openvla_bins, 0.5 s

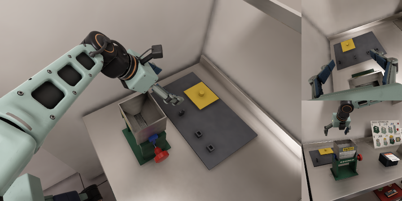R 57 -50 596, 61 17 77, 45 73 -51, 127. Base. Camera 723, -3 -56 -83

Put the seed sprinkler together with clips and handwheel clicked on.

186 120 200 127 132 136 95 128 128 128
